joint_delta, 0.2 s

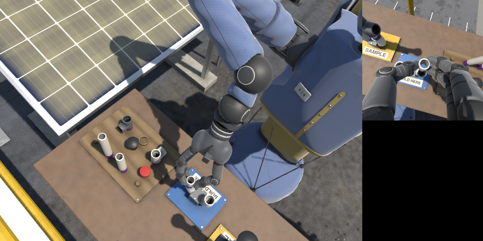R joints -47 147 72 124 -65 0 -108, 723 -46 154, 53 16 -83, 35 -94 4, 15, tips 0 -18 175, 15 19 177, -15 20 177. Torso joints 463. Base. Camera 946 71 939, -36 -33 -87, -77 63 8

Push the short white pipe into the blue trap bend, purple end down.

R500490497526507474516485t500531483i500474489m500473488 B500500500
